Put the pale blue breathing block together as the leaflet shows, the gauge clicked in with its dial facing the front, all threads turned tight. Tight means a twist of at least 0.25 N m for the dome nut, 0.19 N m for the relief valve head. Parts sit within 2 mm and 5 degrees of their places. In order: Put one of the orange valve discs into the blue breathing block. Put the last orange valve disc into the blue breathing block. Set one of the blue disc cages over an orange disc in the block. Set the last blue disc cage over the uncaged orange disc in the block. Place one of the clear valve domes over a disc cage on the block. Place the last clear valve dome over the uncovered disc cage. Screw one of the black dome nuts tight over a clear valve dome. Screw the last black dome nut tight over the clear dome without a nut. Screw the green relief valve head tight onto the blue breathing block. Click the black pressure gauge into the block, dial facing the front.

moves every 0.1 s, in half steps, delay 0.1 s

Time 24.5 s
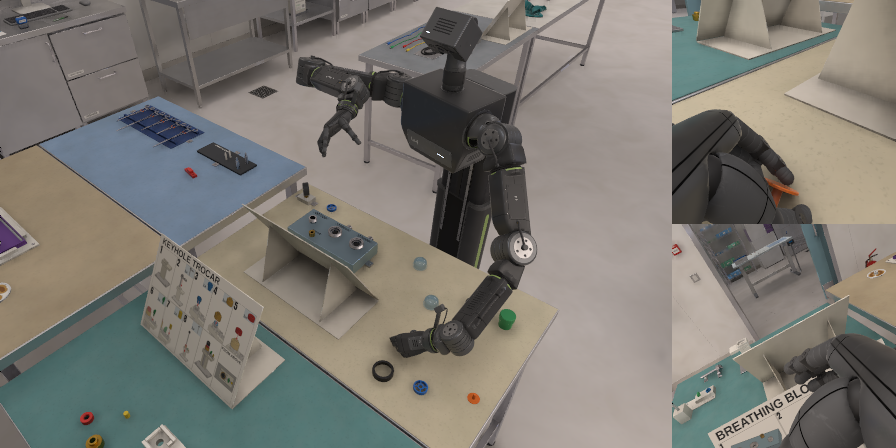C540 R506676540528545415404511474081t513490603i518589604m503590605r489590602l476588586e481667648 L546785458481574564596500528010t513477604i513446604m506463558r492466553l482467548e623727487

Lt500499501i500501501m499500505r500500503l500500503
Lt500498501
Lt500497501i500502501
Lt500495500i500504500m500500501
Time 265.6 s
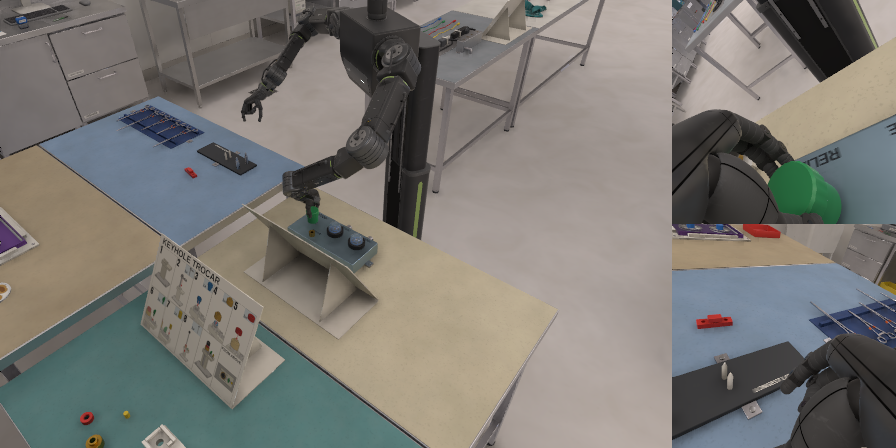C540 R415734692496588454400500508033t513508604i513570605m505537562r492534555l482533550e478662767 L480765579500600500456500410038t518486604i519435605m504435605r492464547l482465543e524678541

hold
Lt487478494
hold
Lt491484497i500506499m501506499
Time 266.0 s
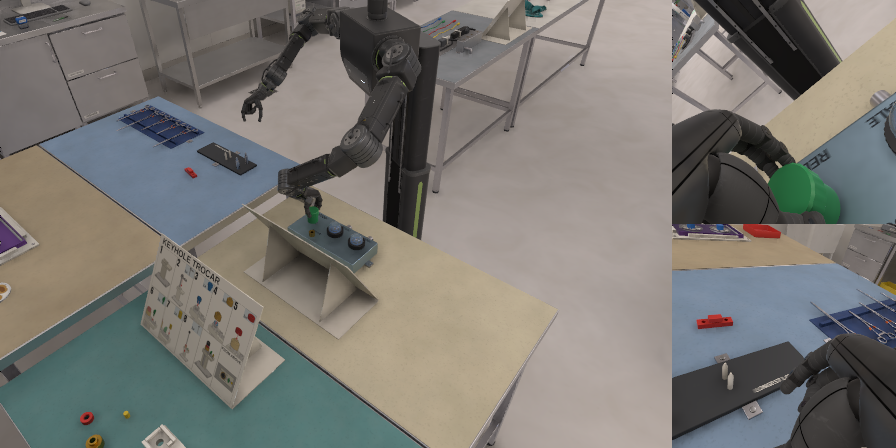C540 R415734692496588454400500508033t513508604i513570605m505537562r492534555l482533550e478662767 L480765579500600500443500418038t518486604i519436605m504435605r492464547l482465543e521678543

Lt497496500i500502500m500502500
Lt501501500i500499500m500499500
Lt500501500i500498500m500499500
L500500502498490500500t500501500i500498500m500498500
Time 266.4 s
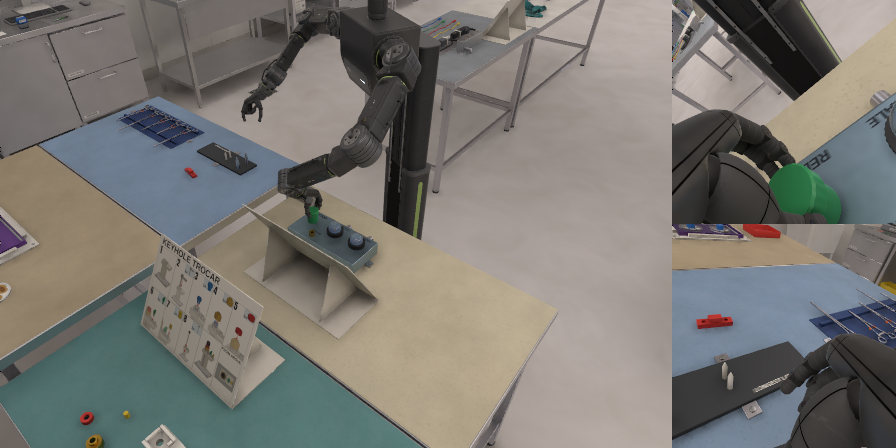C540 R415734692496588454400500508033t513508604i513570605m505537562r492534555l482533550e478662767 L480765579500600500443500418041t520488605i519434605m504434605r492464547l482465543e521678543

L502500500500456500500t499502500i500497500m500497500e527498486
L502500500500420500500t498506500i500494500m500494500r500500501l500500501
L504498500500396502500t495507500m501495500r500501503l500501503
L504498498500386502500t495504500l501502505e579484465
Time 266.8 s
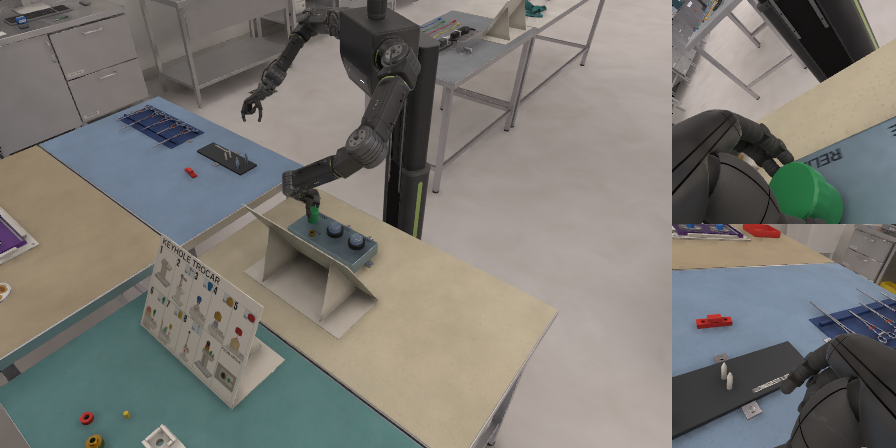C540 R415734692496588453400500508033t513508604i513570605m505537562r492534555l482533550e478662767 L480765579501600500471500404050t518492605i519430605m504430605r492464548l481465543e525678541

L504498498500384502500t496501500r500501505
L504498498500388502500l500500503
L504500500500400502500r500500503l500500502
L502498500502412502500t499499500
